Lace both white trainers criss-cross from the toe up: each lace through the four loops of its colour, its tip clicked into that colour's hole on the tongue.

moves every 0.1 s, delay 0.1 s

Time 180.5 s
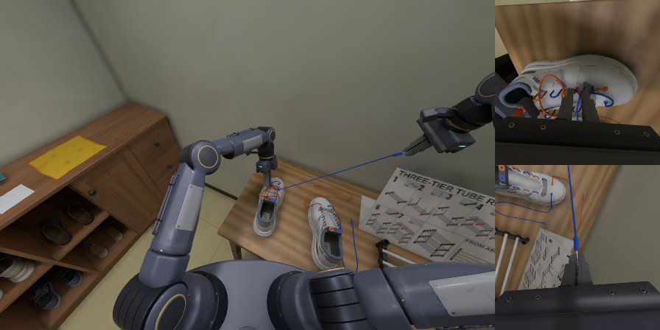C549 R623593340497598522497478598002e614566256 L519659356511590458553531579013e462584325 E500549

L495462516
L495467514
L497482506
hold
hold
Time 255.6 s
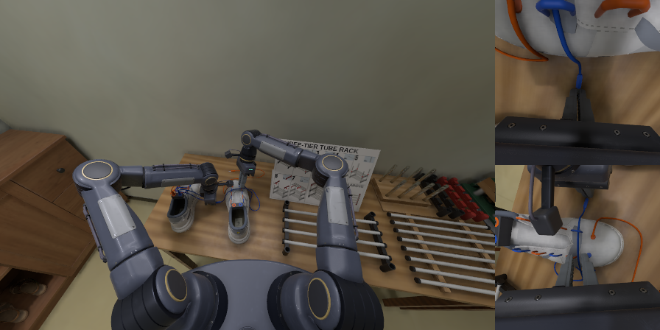C549 R488662356480590461464530588013e562605331 L453684345493600500508500400002e395591312 E500549

hold
L500494499
L500485499
L500473499
L500464499e500481491
L500457500500500501500e500478489
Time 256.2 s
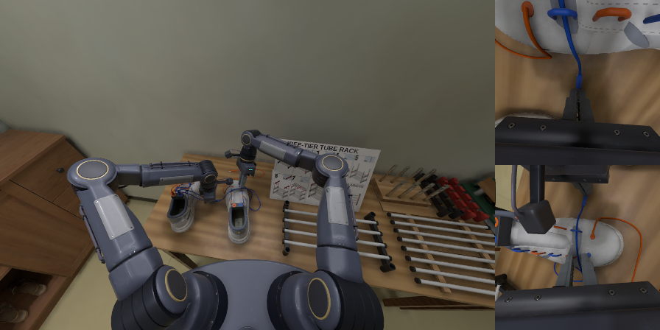C549 R488662356480590461464530588013e562604331 L453679345493600500508500400002e395588310 E500549

L498452500500500503500e502475488
L496449501502500505500e505472487
L493446501503501506500e506470485
L485448501503501507500e504471481
L476454500502500508500e500474477
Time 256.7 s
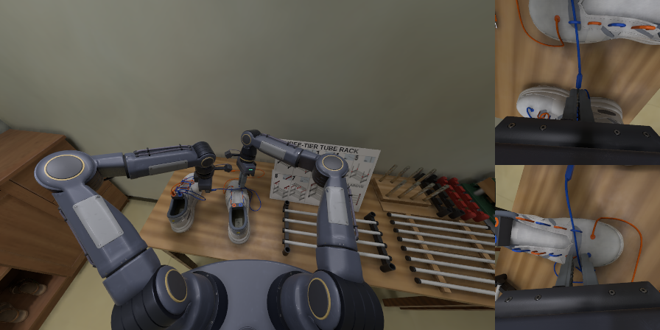C549 R488662356480590461464530588013e562605331 L451654345487599503507503400002e396574302 E500549

L466459500503500508500e496476472
L459461499503501508500e493477468
L455464498503501507500
L454464498503500505500
L455464497503501503500
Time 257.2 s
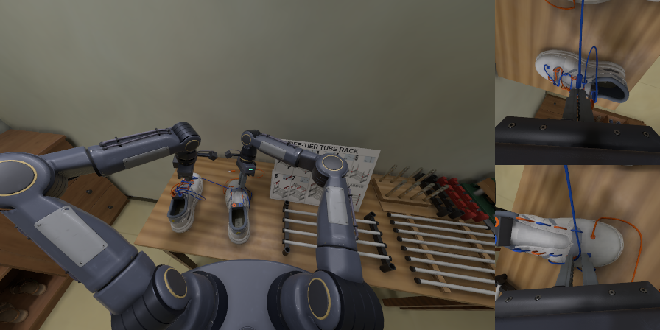C549 R488662356480590461464530588013e562605331 L434633346475596508505509401002e394560287 E500549

L456464496503501502500e497483460
L457465494503501501500e499485461
L456465494503501501500e503486463
L456465494503502501500e506486466
L456464494503502501500e508488470
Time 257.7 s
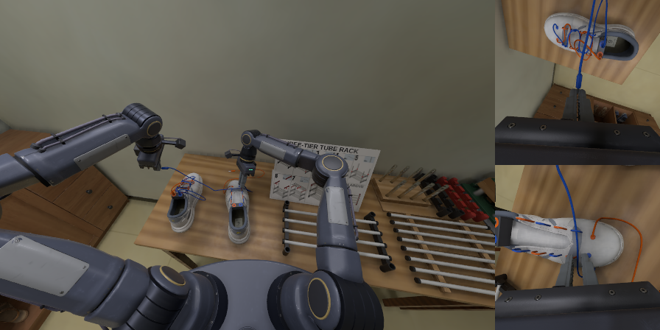C549 R488662356480590461464530588013e562605331 L411615344472595513503515401002e394551265 E500549

L456464494503502501500e508490474
L457465495503502501500
L457465495503502501500
L458466494503501501500
L462469494503501501500
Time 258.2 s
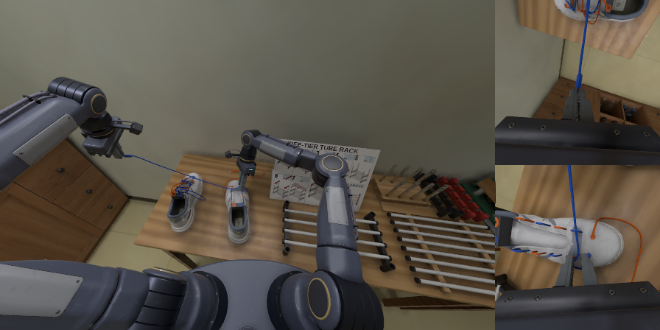C549 R488662356480590461464530588013e562605331 L387597342472594519499520402002e398546252 E500549

L467473495e493504498
L477481496e492506501
R501498500500500500531 L488489497
R504489504 L496495498
R506477508
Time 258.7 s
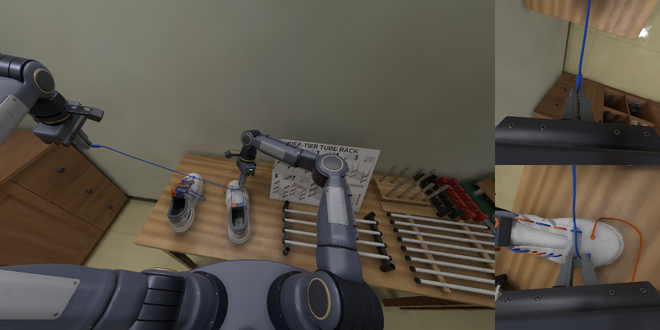C549 R488662356480590461464530588013e562605331 L373585340472593522498523403002e396547250 E500549

R508466513
R508461515 L501499498
R507473510
hold
hold
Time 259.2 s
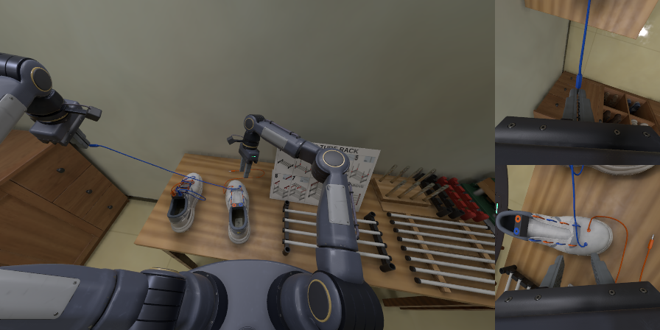C549 R491648362480590462464530588044e560597330 L372585340471593522498522403002e396547250 E500549

hold
hold
hold
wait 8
R500499498500501500469 L508500501500498500500
L517502505499495500500
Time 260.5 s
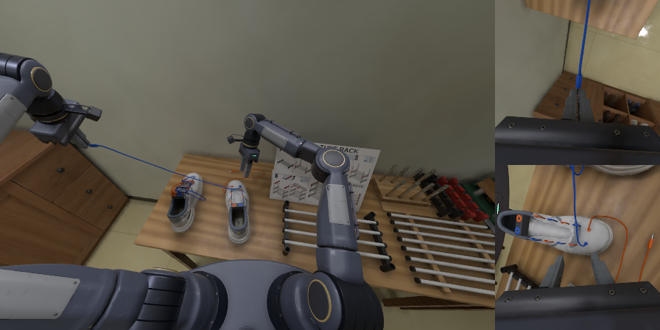C549 R492648362480590461464530588044e560597330 L372585340471593522498522403002e396547250 E500549

R503498497501502500500 L531505510498490500500
R505498496501503500500 L542508514497486500500
R506497496500504500500 L550509515496484501500
R505498496500504500500 L552509516496484501500e497514549
R506498496500503500500 L553509517496484502500e505512552
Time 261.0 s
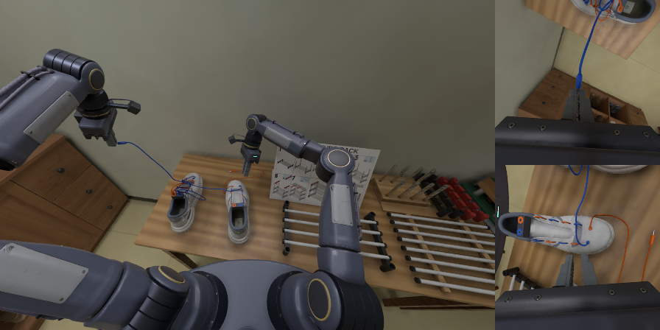C549 R493647361478590463469530590013e563596329 L391589347467594510520517403002e396548262 E500549

R507498495500503499500e509501498 L552510518497483502500e518506550
R507497495500504499500 L552510518497483502500e528501546
R507498495501504500500 L551511517498483502500e533502543
R506498495501504500500 L546514516499483501500e534502537
R506498495500504500500 L541519516499483498500e533504533
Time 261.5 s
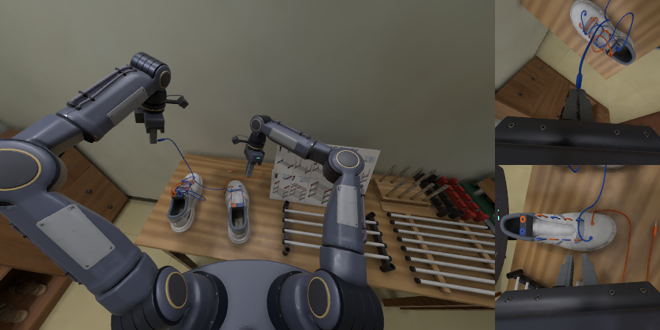C549 R496646359477591465475529592013e568595328 L417595356463593494548513413002e406551286 E500549

R506497496500504500500 L534523515499482496500e526507529
R507497496500503500500 L531526515500481495500
R507498495500503500500 L529528515500481494500
R507498495500504500500 L528528515500482494500
R506498495500504500500 L528528515499481495500
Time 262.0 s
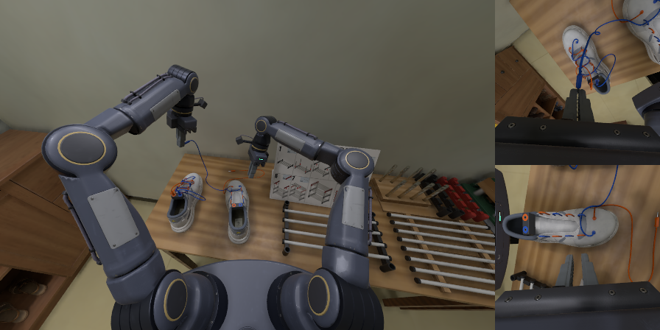C549 R499646357475591467481529594013e573594326 L433608364474595482574507433002e418556301 E500549

R507498496500504499500 L528528514498481496500
R506498495500504499500 L525532511498481496500
R506497495500504500500 L520536507499481497500
R506497495501503500500 L514541501500480498500
R506498496501503500500 L510546495500480499500
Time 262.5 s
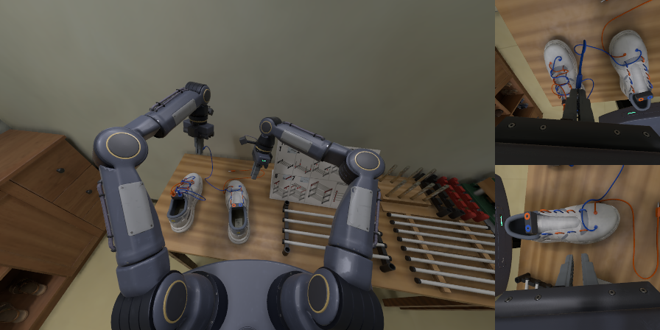C549 R502645355473591469488529595013e578592323 L446625371488595472593501462002e423566313 E500549

R506498496500504500500 L508549492500481500500e489515506
R506498495500504500500 L507549491500481500500
R505497495500504500500 L507547488500483500500
R505497495500504500500 L506542484501486500500
R506498495500504500500 L506539476502489499500
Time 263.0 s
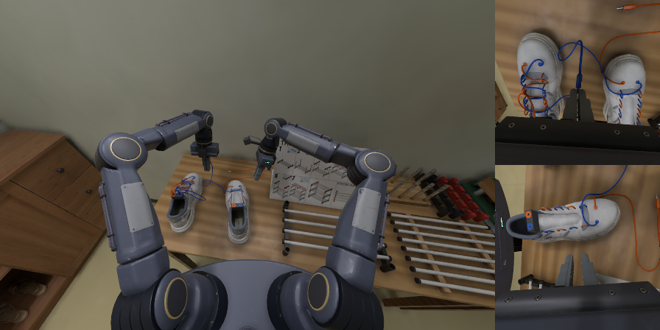C549 R505644353471591471495529596013e582590320 L450650366497595469600501494002e419573316 E500549

R506498496500503500500 L506535470502493499500
R505498496500503500500 L504530468502496500500
R506497496500504500500 L505530466503497500500e489498494
R506498495500504500500 L505530467503497500500
R506498495500504500500 L506529467502497500500
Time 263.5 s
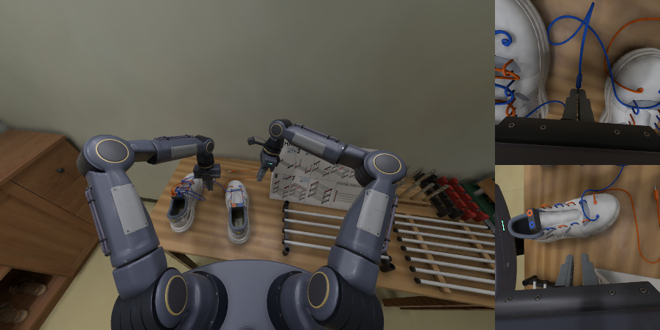C549 R508643351469591473501529596013e586589318 L452668351501596474600500505002e413571312 E500549

R505498496500504500500e507501496 L505527470502497500500
R505497496500504500500 L503522476
R506498495500504500500 L502517483
R506498495500503500500 L501513489
R506498495500503500500 L501508493
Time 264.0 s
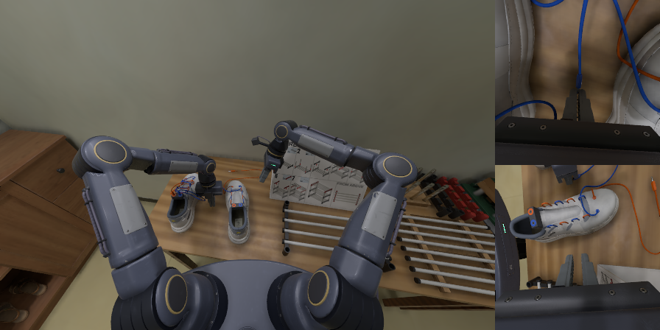C549 R511643349468591475508529595013e591588315 L454680339502597476600500508002e411572312 E500549

R505498496500504500500 L500505495500500500526
R505498495500504500500
R505497495500504500500
R506497496499504500500 L500496500501500500500
R505498496499504500500 L500492502
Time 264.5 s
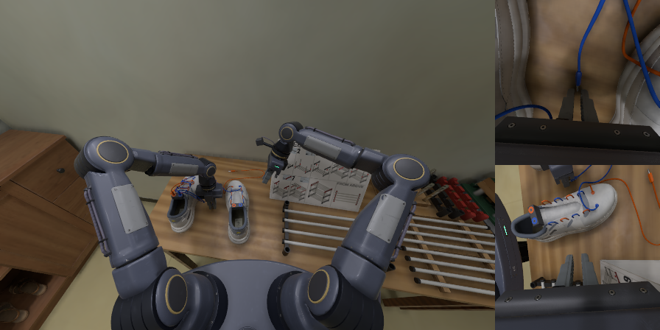C549 R514642348466591477514529595013e594586312 L454682338502597476600500508017e411572312 E500549

R506498496500503500500 L500489510502500500500
R505498496500503500500 L499490516502500500500
R504498496 L498492518502500500500
R502499497500502500500 L499495515502500500500
L499497508
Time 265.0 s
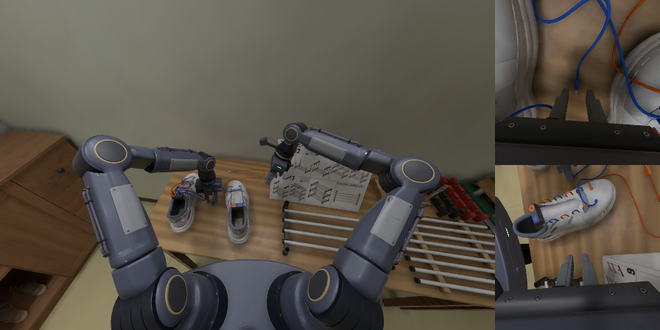C549 R516641346465591478519530594013e597584309 L454678344502598479600500508028e411571312 E500549

hold
R500499499
L500500499
hold
hold
hold
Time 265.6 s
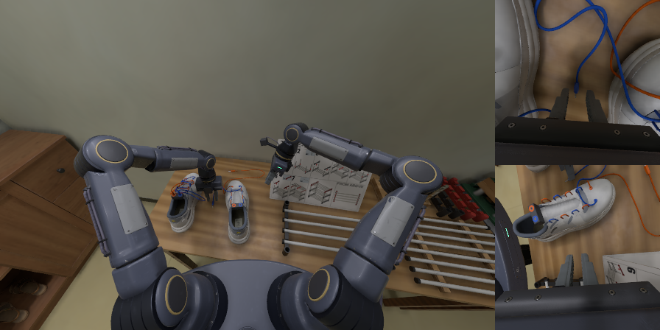C549 R516641346465591479520530593013e597584308 L454678346502598479600500508028e412571312 E500549

R499500499
hold
hold
hold
L499504500500500500489
R500499499 L498510501
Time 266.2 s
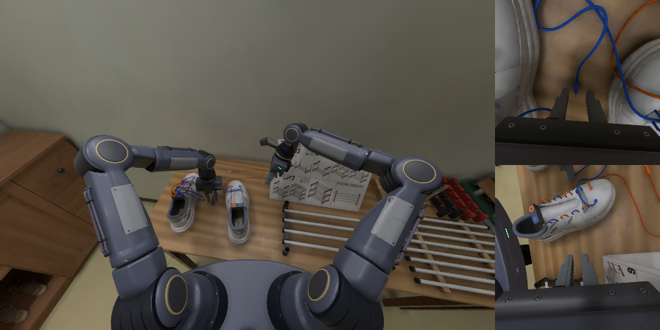C549 R516641346465591479520530593013e597584308 L454678346502598479600500508028e412571312 E500549

L498514501e498512506
L499514500500499500500e498512506
L500510499
L500506499
hold
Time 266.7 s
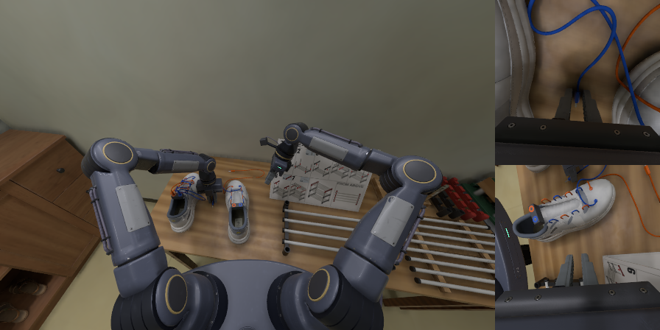C549 R516641346465591479520530593013e597584308 L453684346502598479600500509017e411576314 E500549

hold
L500501499500500500483
hold
hold
hold
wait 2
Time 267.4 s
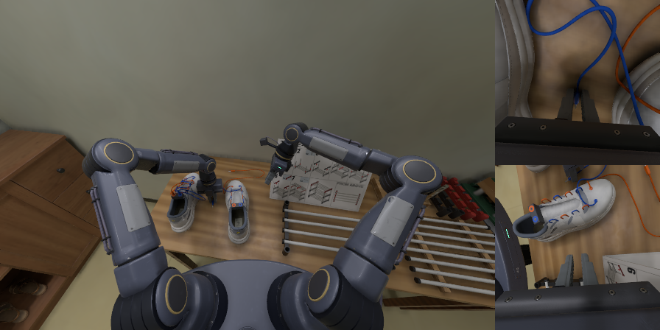C549 R516641346465591479520530593013e597584308 L453684346502598479600500509009e411576315 E500549

L499500499
L499497498500498500500
L500492498499494500500
L501484497498489499500
L501478497497485499500
